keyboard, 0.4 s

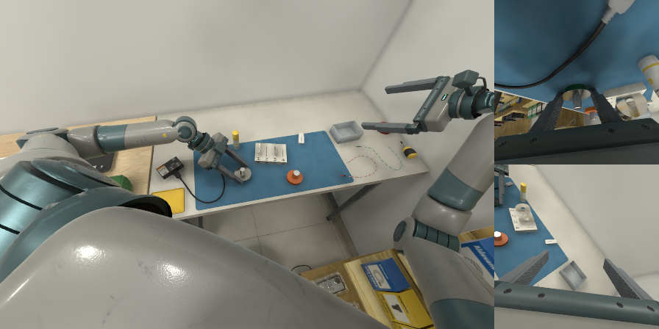R 407 377 451, -41 62 67, 57 -40 72, 128. L -20 603 350, 68 71 -21, 29 0 96, 64. Camera 622, 0 84 54, 100 0 0

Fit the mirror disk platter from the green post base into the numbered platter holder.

L> a1 r12 x9
